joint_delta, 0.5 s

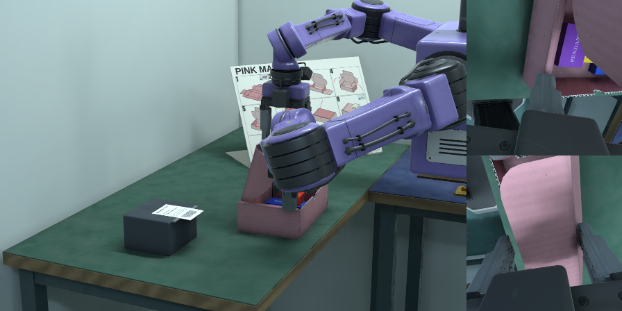R joints 102 26 83 105 -48 -103 20, 436 -24 194, 1 0 -100, 100 2 1, 77. L joints 70 59 90 132 -96 -67 98, 387 79 80, 18 -42 -89, 2 -90 43, 0. Torso joints 803. Base. Camera -121 1537 632, 38 -88 -28, -92 -40 -1

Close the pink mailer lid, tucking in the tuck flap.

R473520472632380554595499 L496494495494493498502500 B500500500
